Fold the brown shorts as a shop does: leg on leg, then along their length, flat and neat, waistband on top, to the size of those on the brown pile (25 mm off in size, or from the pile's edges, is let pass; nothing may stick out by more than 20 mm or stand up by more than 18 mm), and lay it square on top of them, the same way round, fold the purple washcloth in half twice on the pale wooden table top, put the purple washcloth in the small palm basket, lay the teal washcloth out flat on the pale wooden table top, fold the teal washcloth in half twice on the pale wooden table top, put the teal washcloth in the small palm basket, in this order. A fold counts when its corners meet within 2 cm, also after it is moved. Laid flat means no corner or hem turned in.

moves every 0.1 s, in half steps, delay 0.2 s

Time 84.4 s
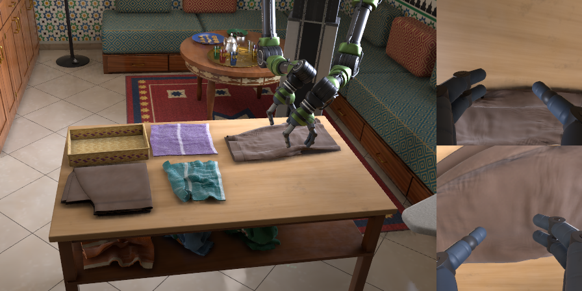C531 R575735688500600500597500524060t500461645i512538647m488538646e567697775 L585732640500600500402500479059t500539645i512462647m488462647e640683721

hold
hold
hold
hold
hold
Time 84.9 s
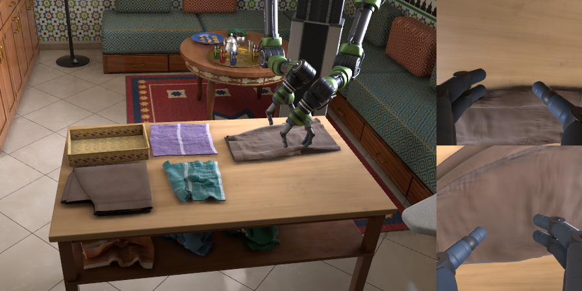C531 R574735688500600500598500521060t500461645i512538647m488538646e569697774 L583732639500600500402500482059t500539645i512462647m488462647e641683719

hold
hold
hold
B497500500
B487499500
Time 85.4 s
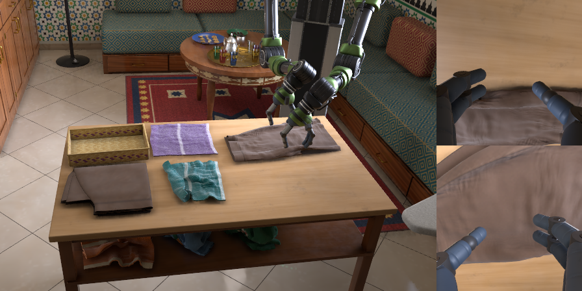C531 R574735688500600500598500521060t500461645i512538647m488538646e569697774 L583732639500600500402500482059t500539645i512462647m488462647e641683719

B472497500
B458495500
B450495499
B449495499
B456496500
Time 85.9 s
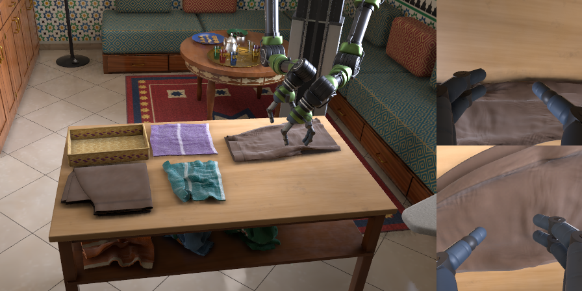C531 R576735698500600500598500521060t500461645i512538647m488538646e571697785 L586733648500600501402500482059t500539645i512462647m488462647e644684730

B468497500
B485498500
hold
hold
hold
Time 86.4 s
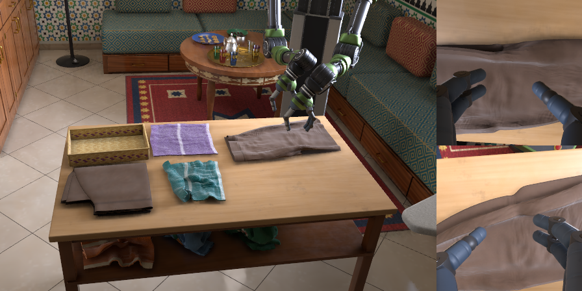C531 R581734720499600499598501521060t500461645i512538647m488538646e576697805 L590731671500600499402500482059t500539645i512462647m488462647e647683749

hold
hold
hold
hold
hold
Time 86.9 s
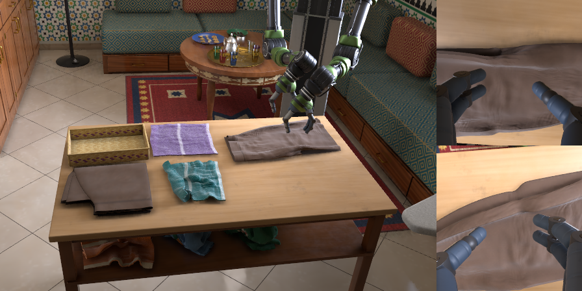C531 R580735718500600500598500521060t500461645i512538647m488538646e575697804 L589732669500600500402500482059t500539645i512462647m488462647e647683749

hold
hold
hold
R485500490500498500500 L513500531
R470502474500494500500 L523502558500498500500
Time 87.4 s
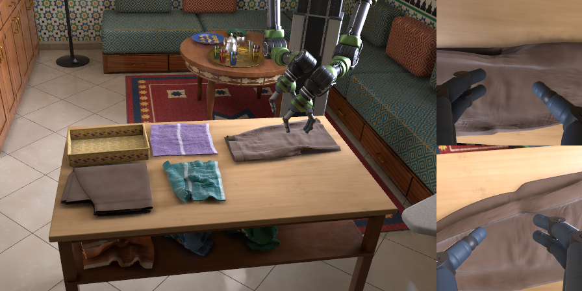C531 R580735718500600500598500521060t500461645i512538647m488538646e576697804 L589732669500600500402500482059t500539645i512462647m488462647e647683749

R455504459500490500500 L533504582500496500500
R449504454500488500500 L537506594500496500500
R446508452500488500500 L541508602500496500500
R442510450497486500500 L543512606500496500500
R442514450497486500500 L543518606500494500500
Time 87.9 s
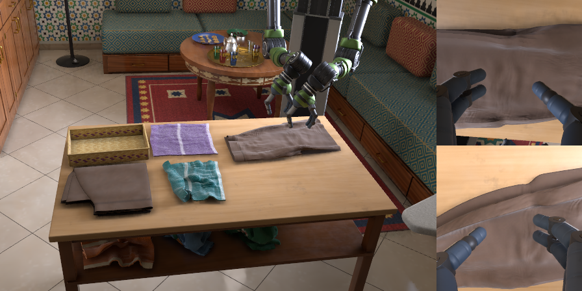C531 R573735712500600500597500526060t500461645i512538647m488538646e574696800 L594732682500600500402500480059t500539645i512462647m488462647e653691760

R444516451497484500500 L541522602
R449520454500484500500 L538526595501494498500
R454524458500482500500 L535530586501494498500
R459530464500484500500 L530534575
R465532470497484500500 L526538564502496501500
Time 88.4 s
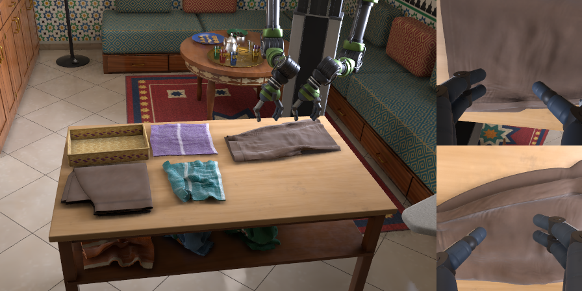C531 R561738701500600500593500537060t500461645i512538647m488538646e571693793 L604736705500600499403500476059t500539645i512462647m488462647e664699782

R472534478497484500500 L520540551500494500500
R480536483497484500500 L517542539500494500500
R486534488500486500500 L512540528500494500500
R491534491500488500500 L508540520
R495532494500490500500 L504538512500496500500
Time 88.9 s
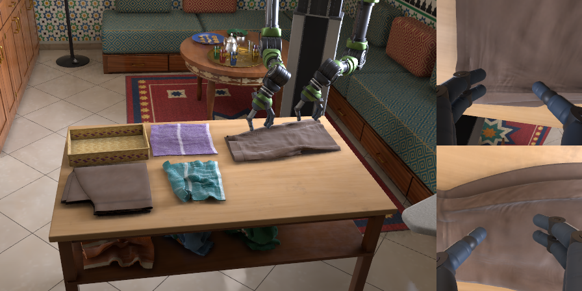C531 R553745694500600500587500549060t500461645i512538647m488538646e568691789 L609744718500600500404500472059t500539645i512462647m488462647e672701796

R496528499497492500500 L501532508
R492520511497494500500 L499522516
R486512524 L494514525
R480508532 L492510536
R479506537500500500500 L488506541
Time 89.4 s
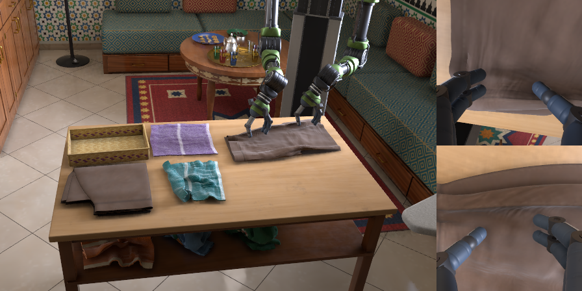C531 R551752693500600500583500555060t500461645i512538647m488538646e568691789 L610752721500600500405500469059t500539645i512462647m488462647e675701799

R478508538 L487506542
R478508538 L487508542
R478508536 L490508539
R481508533 L490508535
R488512521 L496512524
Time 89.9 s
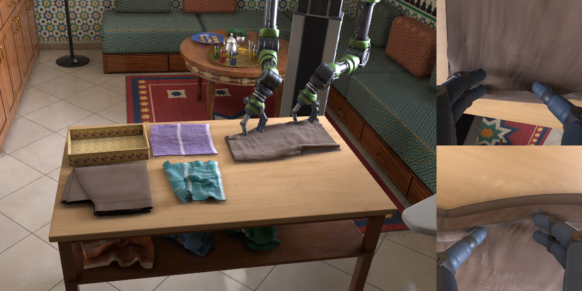C531 R547753700500600500583500556060t500461645i512538647m488538646e566695797 L608753730500600500405500470060t500539645i512462647m488462647e678701803

R495516511 L498516513
L499514504
hold
hold
R500494503t500499500m500500501 L500496500
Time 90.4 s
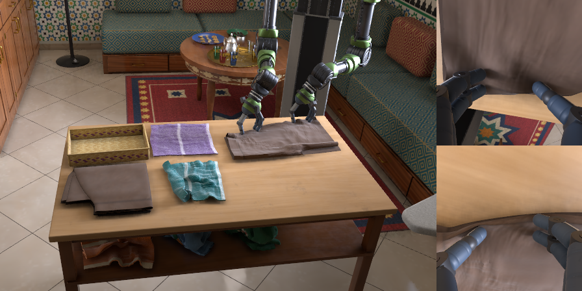C531 R544755705500600500583500556060t500461645i512538647m488538646e566696801 L607755734500600499405500469060t500539645i512462647m488462647e680700805

R500482503 L500486500
R499468502 L499476494m500499500
R500462500 L496470488
R502470501 L495466479
R503480502 L492466473500502500500
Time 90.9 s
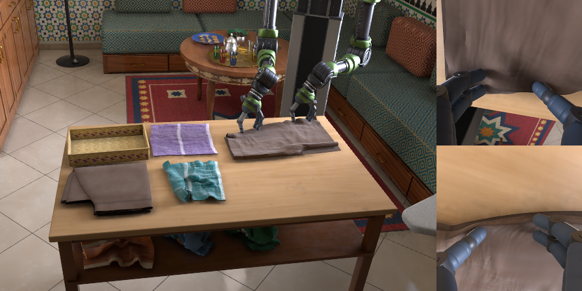C531 R544753705500600500583500556060t500461645i512538647m488538647e566696801 L606754734500600500405500469060t500539645i512462647m488462647e680701805

R506488502 L489466460
R506490502500502500500 L485466448500504500500
R512492504500504500500 L483468434
R517492504500506500500 L480472425500504500500
R525492506500508500500 L476478412501504498500
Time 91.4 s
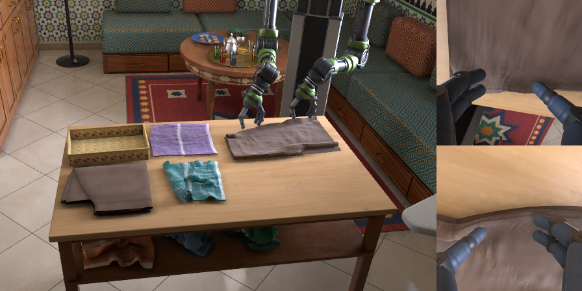C531 R545747705500600500583500555061t500461645i512538647m488538647e566696801 L604745726500600500404500471060t500539645i512462647m488462647e675701799

R533490506500510500500 L473482406501506498500
R539492508500512500500 L472488397498506499500
R545494509501514498500 L473496396498506499500
R552496512501516498500 L473504396500506500500
R557498513501518498500 L474508398500506500500
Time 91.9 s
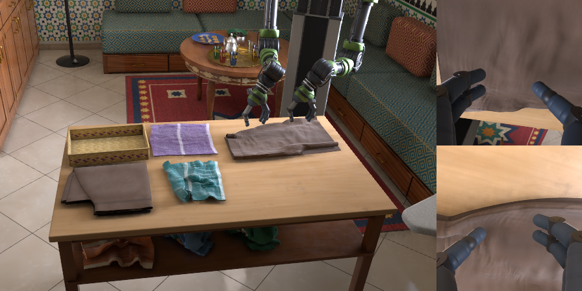C531 R549745706500600499586500551061t500461645i512538647m488538647e568696801 L599740709501600501403501474060t500539645i512462647m488462647e663699782

R560500515500518500500 L473514406
R562504516500518500500 L475520414497504500500
R561508518501518498500 L480526425497504500500
R559510520501518498500 L483528437
R554514521501518498500 L487532449500504500500
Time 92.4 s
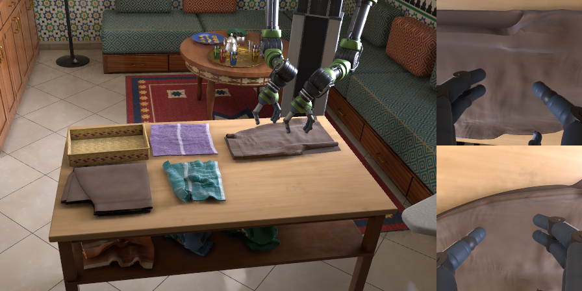C531 R562744708500600500592500539061t500461645i512538647m488538647e571696801 L593742685501600501402501478060t500539645i512462647m488462647e653691762

R549516520500516500500 L489532460
R542518520501514498500 L492532473
R537520521501512498500 L495532482
R528522522501510498500 L497530490
R521522522500508500500 L499526494
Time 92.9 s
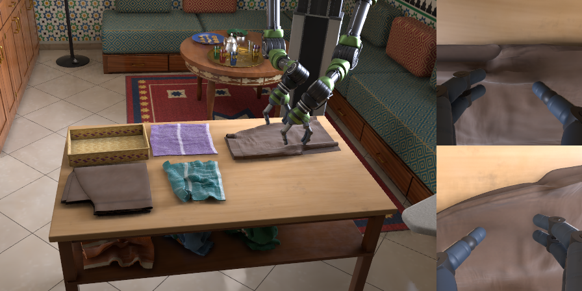C531 R575747713501600500597499525061t500461645i512538647m488538647e574696802 L589749672501600501402502481060t500539645i512462647m488462647e647684750

R513522519 L500524500
R509520516500504500500 L500524500
R505518513 L499516502
R504518512
R499520512 Lm500501500
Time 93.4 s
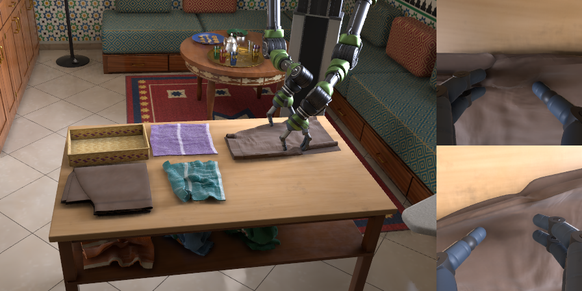C531 R580752717501600500598499519061t500461645i512538647m488538647e575697804 L589755670501600501402501481060t500539645i512462647m488462647e646682748

R499520509
R498516506
hold
hold
Rt500504500i500496499m500496499 Lt500496500i500504500m500504500
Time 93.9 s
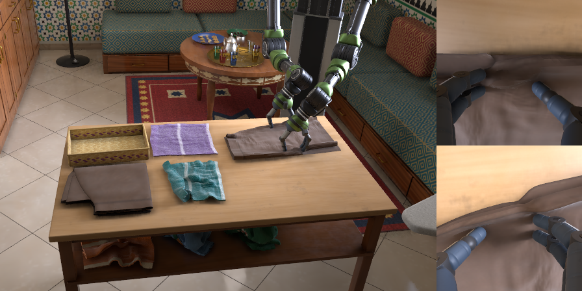C531 R580755719501600500598499519061t500461645i512538647m488538647e575697806 L589755670501600501402501481060t500539645i512462647m488462647e646682747

Rt500512500i500488500m500488500 Lt500488500i500512500m500512500
Rm500488500
Rt500512500i500488500m500488500 Lt500488500i500512500m500512500
Rt500503500i500498500m500498500 Lt500497500i500502500m500502500
Rt500509498i500493499m500493499 Lt500491498i500507499m500507499
Rt500514496i500489497m500489497 Lt500486495i500511497m500511497
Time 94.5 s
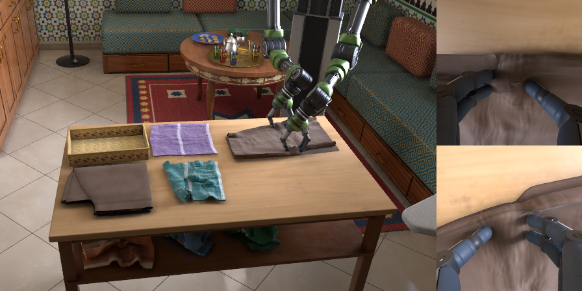C531 R580755719501600500598499519042t500470646i512529647m488528647e575697806 L589755670501600500402501481041t500529646i512472647m488471647e646682747

Rt500516495i500487497m500487497 Lt500484495i500513497m500513497
Rt500513496i500489497m500489497 Lt500487496i500511497m500511497
Rt500509498i500491498m500492498 Lt500492498i500508498m500508499
Ri500494499m500494499 Lt500496500i500505499
R500502503t500500502i500498501m500498501 Lt500500502i500502501m500502501
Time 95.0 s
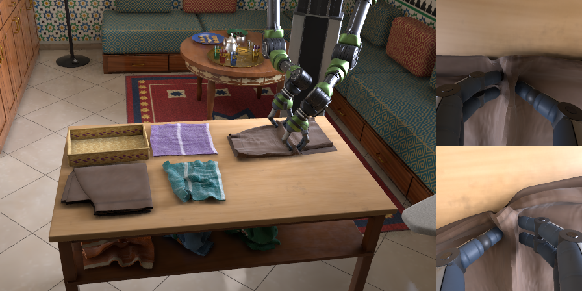C531 R580756719501600500598499519016t500485641i512518644m488517644e575697806 L589756670501600501402501481014t500514641i512483644m488482644e646682747

Rt500498502 Lt500502502i500500501m500499501
Rt500497502i500501501m500501501 Lt500503502m500499501
Rt500497502i500501501m500501501 Li500499501m500499501
Lt500503501m500498501
Rt500497501i500502501m500502501 Lt500503501
Rt500498501i500502501m500502501 Li500499501m500498501
Rt500499501i500501501m500501501 Lt500501501m500499501
Rt500503499i500498500m500498500 L502504501t500496499i500503499m500502500
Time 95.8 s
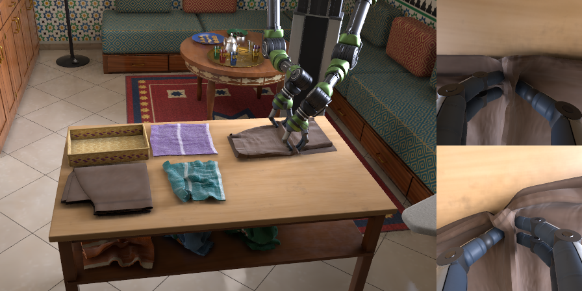C531 R580756719501600500598499519014t500484644i512515645m488514645e575697806 L589756670501600501402501481014t500515644i512484646m488484645e646682748

Rt500508497i500494498m500494498 Lt500492498i500506498m500506499
Rt500509496i500493498m500493498 Lt500490496i500508497m500507498
Rt500508497i500493498m500493498 Lm500507498
Lt500493497i500507498m500506498
Lt500494498
Rt500505499i500495499m500495499
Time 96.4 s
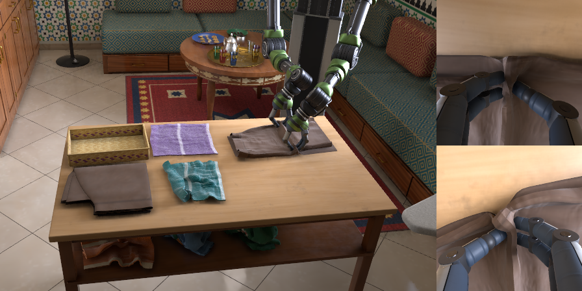C531 R580756719501600500598499519006t500489642i512512644m488511644e575697806 L589756670501600501402501481005t500510642i512487645m488488645e646682748

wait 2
Rt500506498i500494498m500494498 Li500507498
Rt500507498m500493498
hold
R499498502499500502500 L499496502499500502500t500494498m500505499
R500490503499500504500t500507497i500494498 L499490502498500503500
R500484503 L500482500
R502478501i500494498m500493497 L502478501499500504500t500493498i500507498m500506498
R500474500499500502500t500507497i500494498 L502474501
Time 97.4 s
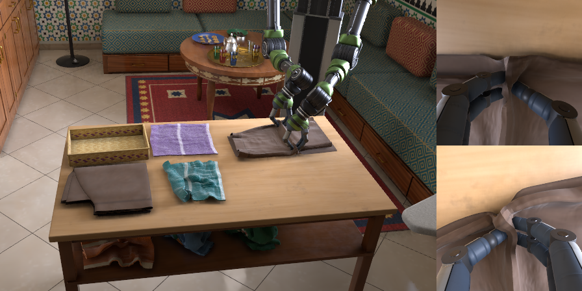C531 R580755719500600500598500519003t500490643i512510645m488510645e575697806 L589754670500600500402500481004t500509643i512489645m488488645e646682748

R499472502 L500472503
R500470503500500503500 L499468502499500502500t500492497i500507497m500506498
R500468503500500503500 L499466502i500508497m500507498
R502464501499500504500 L502464501499502502500
R502462501 L502464501500500503500
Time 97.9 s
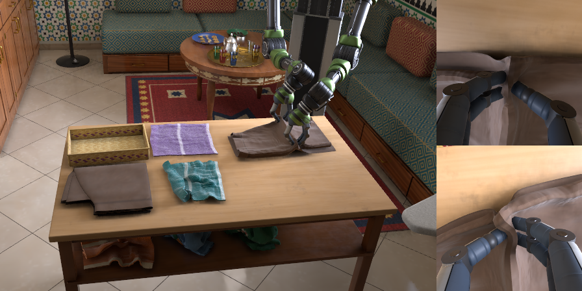C531 R580748719498600500598502519003t500490643i512510645m488510645e575697806 L589748670498600500402498481003t500509643i512489646m488488645e648684750

R502460501499500504500 L502462501499500504500
R500460503499500504500 L500458503499500504500
R500458503499500504500 L500456503498500506500
R500458503499500504500 L500456503
R502470501499500504500 L500470500499500504500
